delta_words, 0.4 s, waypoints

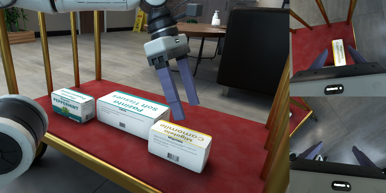R 105 6 -86, 0 100 0, 18 0 -98, 128. L 111 204 442, 37 90 -22, -52 0 -85, 86. Camera 574, 2 38 92, 100 -6 0

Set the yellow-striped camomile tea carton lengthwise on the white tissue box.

L left 2 down 55 tipaway 8 tipleft 13
